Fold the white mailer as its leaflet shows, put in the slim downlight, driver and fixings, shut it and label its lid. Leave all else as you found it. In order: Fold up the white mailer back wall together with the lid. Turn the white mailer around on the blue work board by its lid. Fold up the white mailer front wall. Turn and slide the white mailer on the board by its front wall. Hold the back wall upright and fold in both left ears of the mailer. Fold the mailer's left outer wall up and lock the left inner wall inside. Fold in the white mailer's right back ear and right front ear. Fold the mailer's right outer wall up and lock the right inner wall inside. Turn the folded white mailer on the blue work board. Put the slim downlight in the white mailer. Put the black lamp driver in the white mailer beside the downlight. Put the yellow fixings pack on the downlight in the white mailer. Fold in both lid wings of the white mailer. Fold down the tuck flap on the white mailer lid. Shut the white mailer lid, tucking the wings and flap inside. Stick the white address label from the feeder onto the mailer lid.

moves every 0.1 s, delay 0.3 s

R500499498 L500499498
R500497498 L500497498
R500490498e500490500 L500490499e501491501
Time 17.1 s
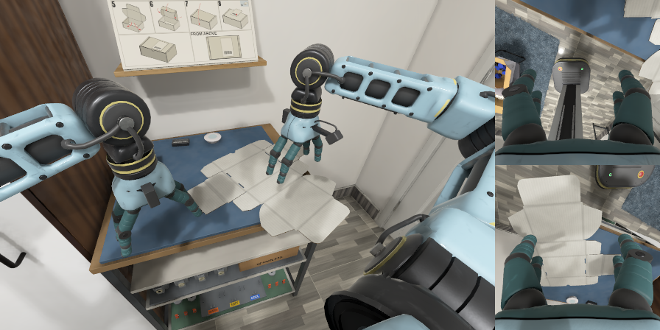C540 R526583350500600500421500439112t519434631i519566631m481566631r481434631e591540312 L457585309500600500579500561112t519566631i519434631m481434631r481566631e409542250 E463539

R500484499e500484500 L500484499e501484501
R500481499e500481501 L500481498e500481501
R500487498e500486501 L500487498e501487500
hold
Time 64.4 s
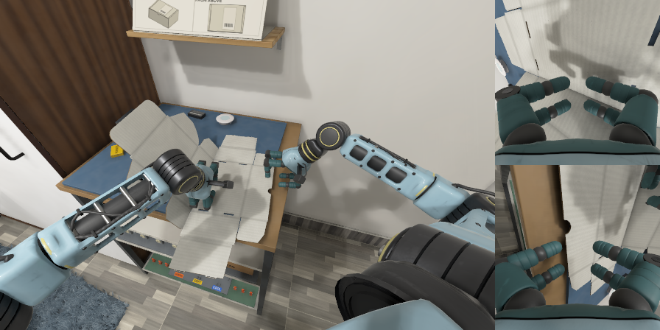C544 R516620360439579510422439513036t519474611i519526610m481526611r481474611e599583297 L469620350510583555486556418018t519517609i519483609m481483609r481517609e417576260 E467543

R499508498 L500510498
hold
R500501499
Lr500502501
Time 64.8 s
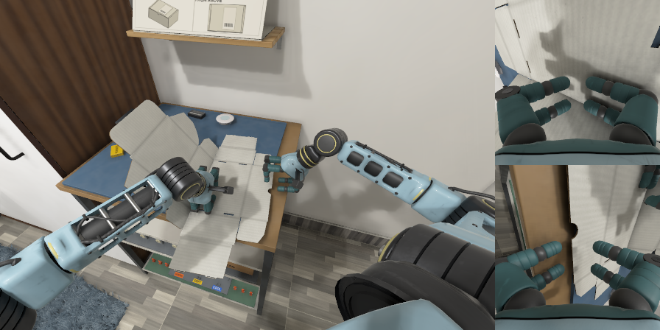C544 R515625360439579511422438514036t519474611i519526610m481526611r481474611e599585296 L469624350510583555486556418017t519517609i519483609m481483609r481516609e417578259 E467543

hold
Lt500502501
L500504499r500503501
L500506499t500503502r500503502
L500507499
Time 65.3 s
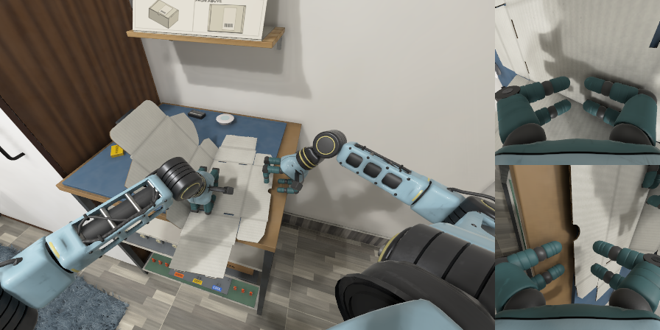C544 R515625360439579511422439514036t519474611i519526610m481526611r481474611e599585296 L469625350510584554486555418016t519516608i519483609m481483609r481515608e417578260 E467543

Lt500504502r500504502
L500508499
L500508499502500500500t500504503r500505503
Lt500505503
hold
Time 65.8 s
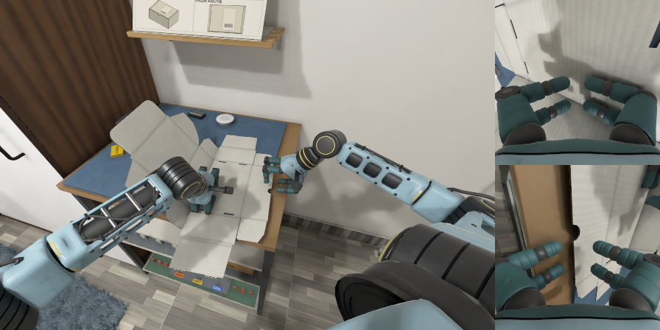C544 R515625360439579511422439514036t519474611i519526610m481526611r481474611e599585297 L469625351510584553486554417016t519515608i519483609m481483609r481515608e418578260 E467543

Lt500506504r500506504
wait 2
R494501501 Lt500507504r500507504
R489502502 Lt500507505r500507505
R485502503
R485500502 Lt500508505r500508505
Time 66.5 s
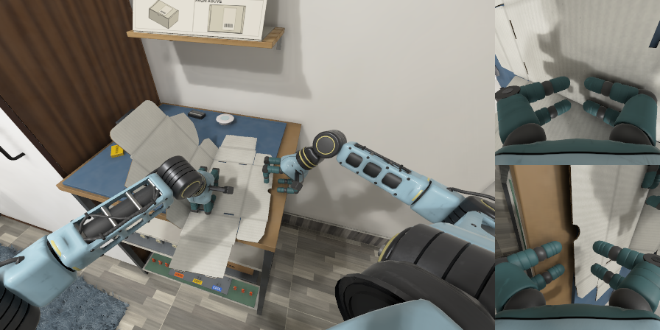C544 R515625360439579511422439514036t519474611i519526610m481526611r481474611e599585297 L469625351510584553485554417016t519515608i519483609m481483609r481516608e418578260 E467543

R488495501
R491490501
R491487501
R490486501500499499500 Lt500508505
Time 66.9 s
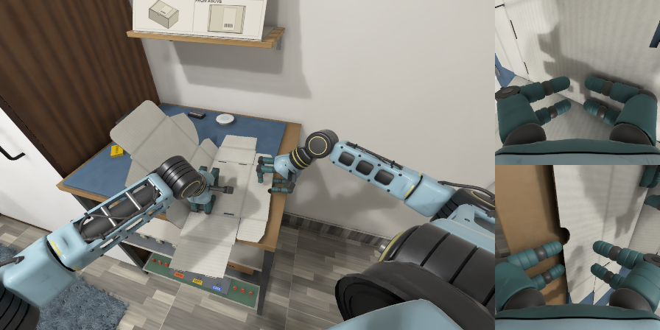C544 R510626361440579511422439514036t519474611i519526610m481526611r481474611e597584300 L469625351510584553485554417017t519516609i519483609m481483609r481516609e418578260 E467543

R489487501499499494500 Lr500508505
R487489501498500487500
R482486502497500482500r500505496
R476481504497500482500r500508493 Lt500509504
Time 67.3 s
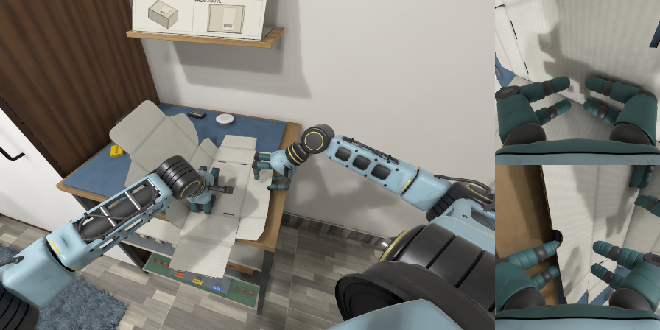C544 R507623361440580510422440514037t519473611i519526610m481526611r481471613e596582303 L469625351510584553485554417017t519516609i519483609m481483609r481516609e417578260 E467543

R471478505498499485500r500504496 Lr500508504
R468478505499500491500t500503499i500496499m500496499r500502500
R463483505500500499500t500505498i500492497m500492497r500505500
R461490506501500506500i500492496r500506499 Lt500509505r500508505
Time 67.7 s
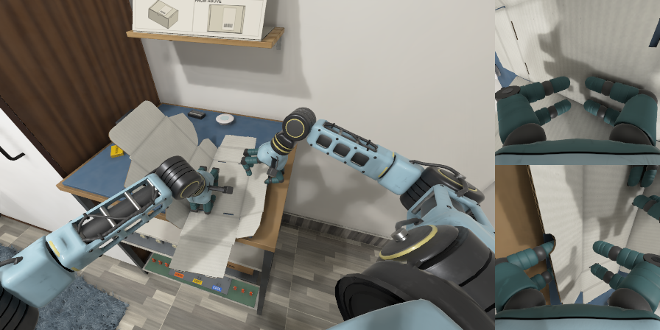C544 R502618362457590507411456516037t519473611i519526610m481526611r481473611e588582312 L469625351510584553485554417017t519517609i519483609m481483609r481517609e417578260 E467543

R461500506502500511500t500505497i500495497m500495497r500505498
R463507506503500513500t500503498i500499499m500499499r500502499
R471511504503500511500t500501499m500501500
R482510502502500507500t500498501i500505503m500505502r500501499 L500508498
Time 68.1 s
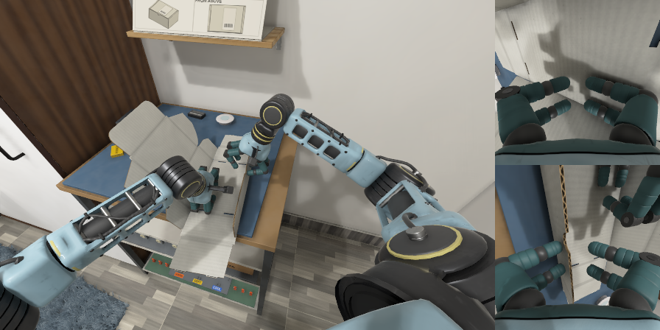C544 R490613364458590507411457516028t519475610i519519608m481520608r481476611e575586320 L469625351510584553486554417017t519517609i519483609m481483609r481517609e418578260 E467543

R500500498500500500500t500496502i500508504m500507503r500498500
R515493496499500493500
R527491495498500489500t500496503r500498502
R535494495498500488500t500497502r500499501
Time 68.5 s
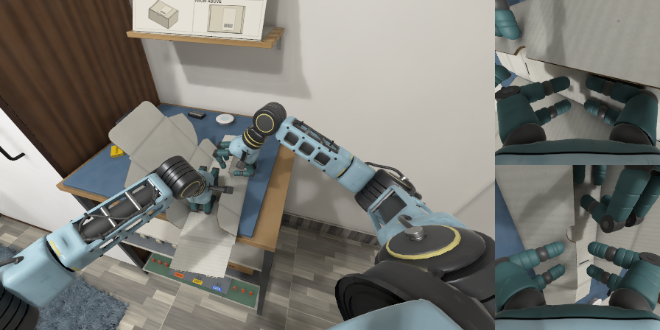C544 R482615366448585510417447515028t519477609i519521608m481521608r481475609e570591319 L469625351510584554485554417018t519517609i519483609m481483609r481517609e417578260 E467543

R538501498498500489500t500498501
R536507500498500491500
R525507501
R513504501499500497500t500500499
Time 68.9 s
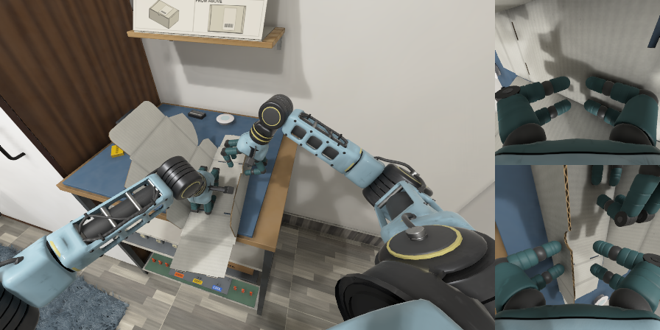C544 R492613365458591508411458516037t519473611i519526611m481526610r481473611e574587320 L469625351510584554486555417018t519517609i519483609m481483609r481517609e418578260 E467543

hold
hold
hold
hold
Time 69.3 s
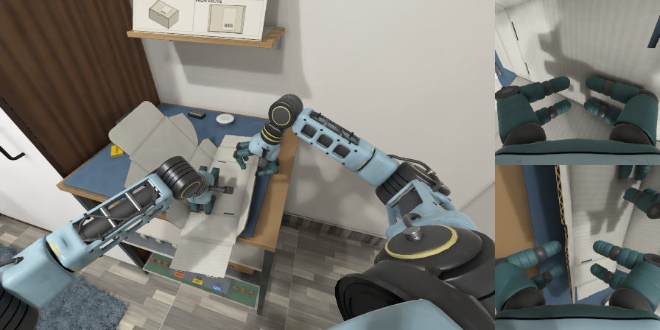C544 R500615365464593506408463516037t519473611i519527611m481526610r481473611e579584318 L469625351510584554486555417018t519517609i519483609m481483609r481517609e418578260 E467543

hold
hold
R499501500
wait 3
R501502500t500504499i500497498m500496499r500503498 L500497499t500515504i500494501m500494501r500515504
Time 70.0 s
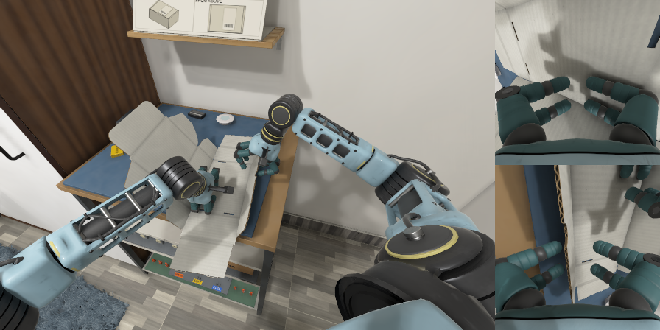C544 R500615365464593506408464516036t519474610i519527611m481526610r481473611e579584318 L469625351510584554486555417018t519517609i519483609m481483609r481517609e418578260 E467543

R502504501500499500500 L500484496t500528509i500483508m500483508r500529509
R503505502m500497499r500503499 L500469485t500541515i500481514m500481514r500536514
R502504501t500506499i500496499m500494499r500504499 L499459472t500535512r500533512
R502503500501500501500i500495500r500505500 L497454461t500523506i500489508m500489508r500516507
R502504501t500505500i500495500m500495500r500505500 L494454455t500502501r500497502
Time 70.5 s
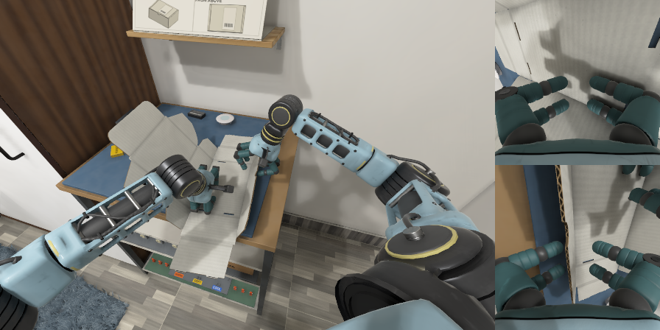C544 R500616365464593506408464516032t519476610i519525610m481524610r481475610e579584317 L469622350510584554486555417032t519526613i519478611m481478611r481526613e417577260 E467543

R503505501t500505500i500495500m500495500r500505500 L487460450t500486500i500496502m500496502r500488500e467486481
R503506501500499500500t500505500i500495500m500495500r500505500 L478468448t500484499e463488474
R503505501t500505500i500495500m500495500r500505500 L469475447t500488500
R502504501500499501500t500505500i500495500m500495500r500505500 L464480446t500494500r500497500
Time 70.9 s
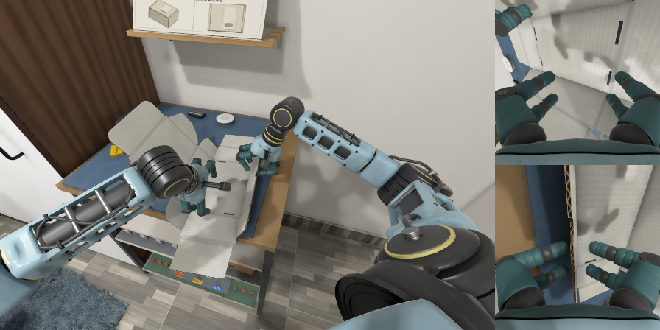C544 R501618366463593506408463515022t519482609i519520609m481518609r481480609e580584317 L469607339510583555486556418081t519558625i519461623m481461623r481552625e409573256 E467543

R502503501t500505500i500495500m500495500r500505500 L463482445
Rt500505500i500495500m500495500r500505500 L463483446
Rt500505500i500495500m500495500r500505500 L462483446
Rt500504500i500495500m500497500r500505500 L464485449
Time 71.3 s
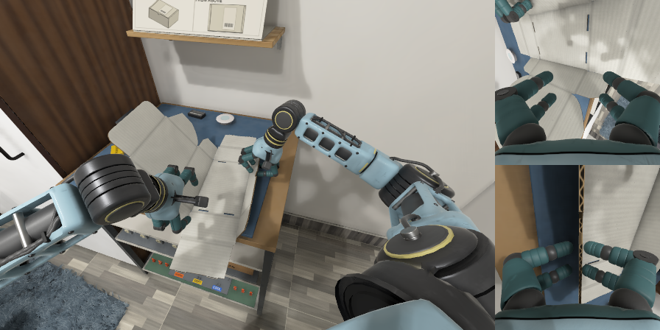C544 R502620367463593506408463515010t519488609i519515609m481513609r481486609e581584316 L460598321510582556486557419066t519541625i519459624m481459624r481542625e395570245 E467543

Rt500499500i500495500m500501500r500505500 L475490463
Rt500501499i500499500m500498499r500500499
Rt500507494i500492492m500490492r500507493
Rt500512490i500485485m500483485r500515486
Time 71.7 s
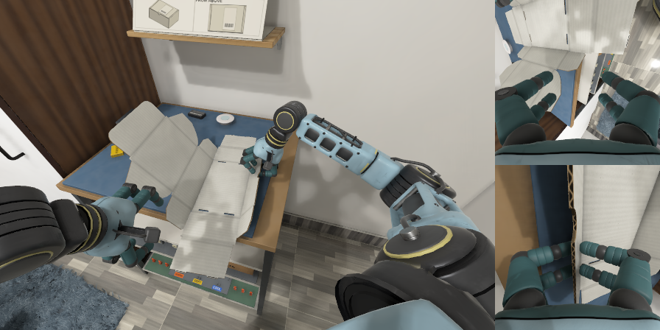C544 R503620367462592506409462514000t519493610i519509609m481509610r481491609e581584316 L447592302510582556486557419065t519540625i519459624m481459624r481541625e384569227 E467543

Rt500514486i500481480m500480480r500519481 L500499499
R500499498t500513488i500482482m500481482r500517483
Ri500482483r500517484
Rm500482483 L499500499
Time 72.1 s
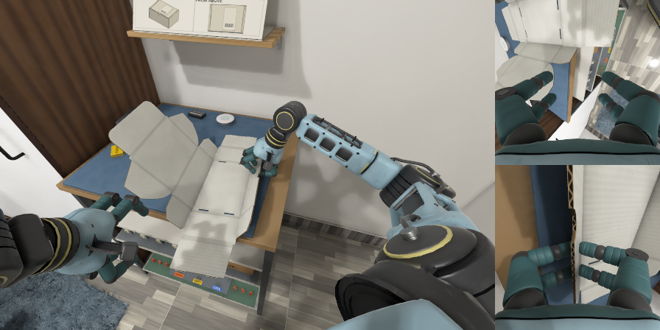C544 R503620367462592505409462514000t519494608i519507608m481507608r481493607e581585316 L444591298510583555486556418065t519540625i519459624m481459624r481541625e382568222 E467543

hold
L499500499
hold
hold
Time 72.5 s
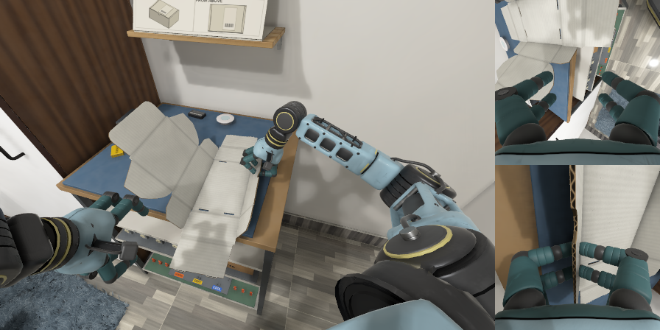C544 R503620367462592506409462514000t519495608i519507607m481506608r481494607e582585316 L444591298510583555486556418065t519540625i519459624m481459624r481541625e382568222 E467543

R496499489500508500500
R492499478500515500500
R489499470500521500500
R488499468500522500500
R486500468500522500500
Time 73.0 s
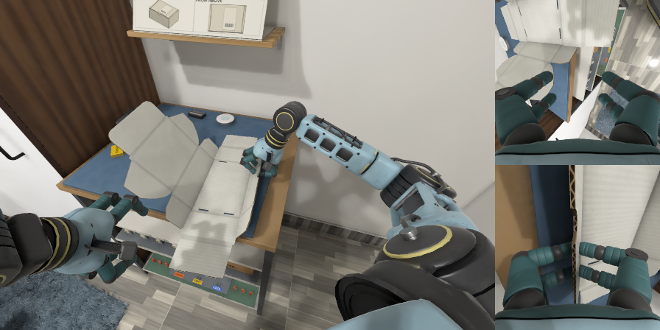C544 R502620366463592507409462516000t519495608i519507607m481506608r481494607e582584316 L443591298510583555486556418065t519540625i519459624m481459624r481541625e382568222 E467543

R485500468499522500500
R483500468499522500500
R482499468500522500500
R481499468500522500500
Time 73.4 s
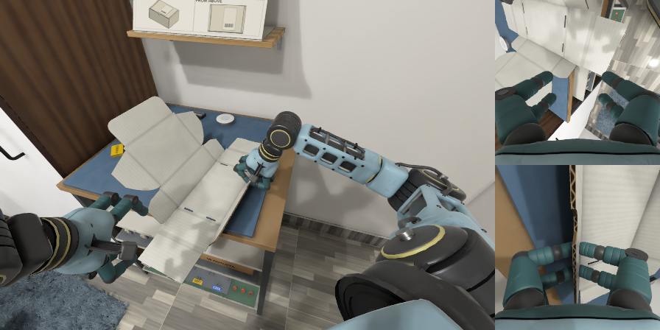C544 R498620356466593517416462539000t519495608i519507607m481506608r481494607e584585314 L443591298510583555486556418065t519540625i519459624m481459624r481541625e381568222 E467543

R480499469500522500500
R478499469500522501500
R477500469500522500500
R476500470500522500500
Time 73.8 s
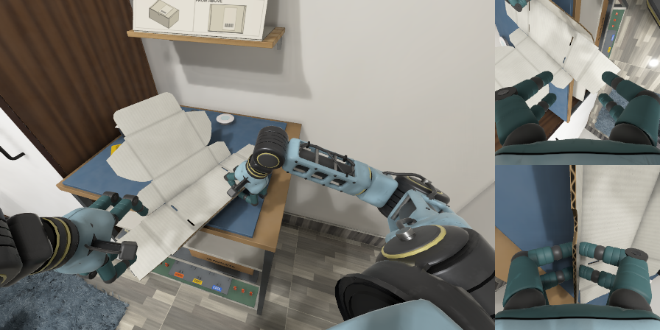C544 R492620345472593525430462560000t519495608i519507607m481506608r481494607e580590314 L443591298510583555486556418065t519540625i519459624m481459624r481541625e382568222 E467543

R475499471500522500500e455517506
R476499473499520500500e458508508 Le499497499
R479499477500517500500e464502509 L500499499
R486499485500511500500e476499506
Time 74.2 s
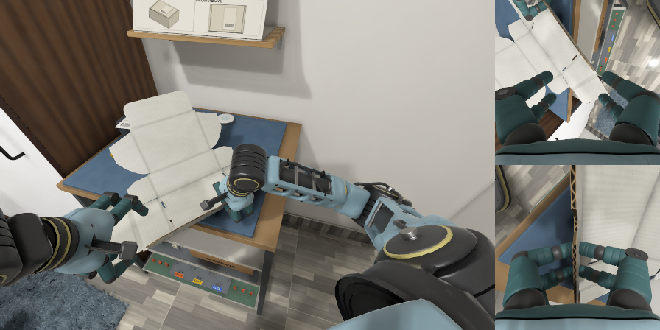C544 R485620335479593532449462577000t519495608i519507607m481506608r481494607e567598316 L443591298510583555486556418065t519540625i519459624m481459624r481541625e382568222 E467543

hold
R499500498
hold
hold
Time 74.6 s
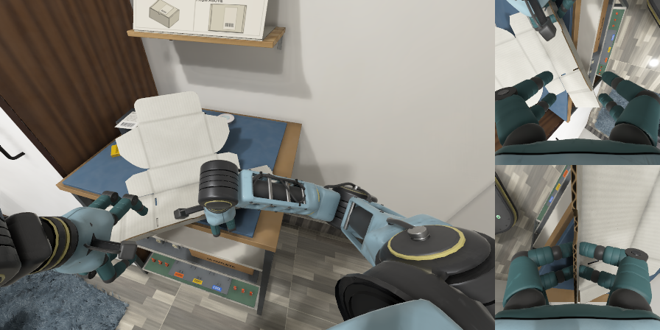C544 R477620327487592536466462586000t519495608i519507607m481506608r481494607e554600318 L443590298510583555486556418065t519540625i519459624m481459624r481541625e382567222 E467543

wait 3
R501499499
hold
hold
R501499499t500507495i500490493m500490493r500509493
R501498499t500501500i500501500m500499500r500499500e502495504
R501497499t500498500i500502500m500502500r500498500e502492506
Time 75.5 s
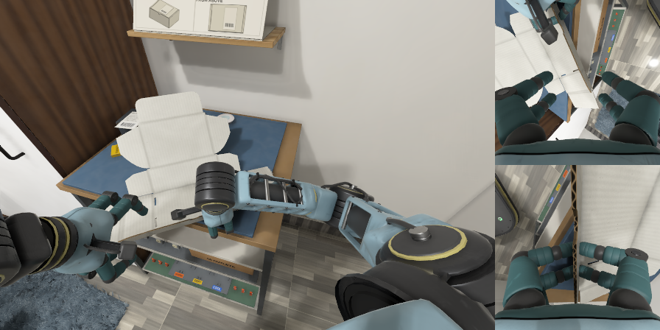C544 R477620327487593535467462587000t519495608i519507607m481506608r481494607e553600318 L443590298510583555486556418065t519540625i519459624m481459624r481541625e382567222 E467543

R502494498t500496499i500504499m500504499r500496499e502490508
R503485494t500489499i500510499m500510499r500490499e499484512
R504474489t500481501i500520502m500520501r500480502e496478516
R505466486t500484502i500515503m500516502r500484503e494471519
R505466486t500491502i500509502m500509502r500490502e494466519
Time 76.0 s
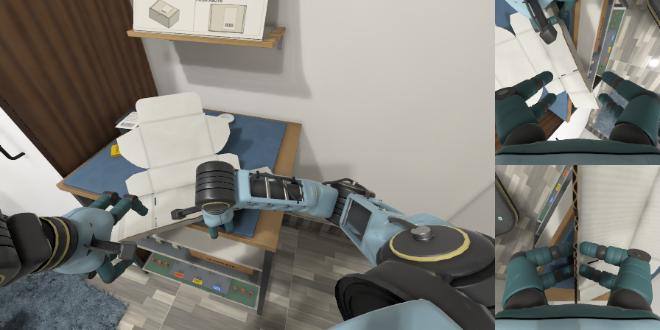C544 R477619326487593536467462587002t519492608i519510608m481509608r481491608e554598320 L443590298510583555486556418065t519540625i519459624m481459624r481541625e382567222 E467543

R504476490i500502501r500497501e497473514
R503488495499501500500
hold
hold
